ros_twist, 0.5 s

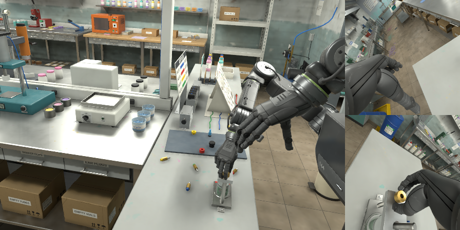R 466 -34 142, -1 -2 -100, 58 82 -2, 29, tips 13 19 104, 20 59 105, 6 60 105, -8 34 53, -18 33 47. L 485 300 455, 0 0 -100, -100 0 0, 81, tips 13 10 103, 18 -89 104, 3 -90 105, -11 -90 102, -24 -88 86. Base. Camera 665 771 719, 0 -91 -41, -100 -3 5

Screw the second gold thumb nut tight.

right_twist: {linear: {x: 0.001, y: -0.002, z: -0.003}, angular: {x: 0.00, y: -0.01, z: 2.01}}
right_gripper: {position: 0.020}
right_thumb: {thumb_x: 0.000, thumb_y: 0.011, thumb_z: 0.001}
right_index: {index_x: 0.000, index_y: -0.008, index_z: 0.000}
right_middle: {middle_x: 0.000, middle_y: -0.009, middle_z: 0.000}
right_ring: {ring_x: 0.000, ring_y: 0.000, ring_z: 0.002}
right_little: {little_x: 0.000, little_y: 0.002, little_z: 0.004}
left_twist: {linear: {x: 0.001, y: -0.001, z: 0.000}, angular: {x: 0.00, y: 0.00, z: 0.00}}
left_gripper: {position: 0.081}
left_thumb: {thumb_x: 0.000, thumb_y: 0.000, thumb_z: 0.000}
left_index: {index_x: 0.000, index_y: 0.000, index_z: 0.000}
left_middle: {middle_x: 0.000, middle_y: 0.000, middle_z: 0.000}
left_ring: {ring_x: 0.000, ring_y: 0.000, ring_z: 0.000}
left_little: {little_x: 0.000, little_y: 0.000, little_z: 0.000}
cmd_vel: {linear: {x: 0.000, y: 0.000}, angular: {z: 0.000}}
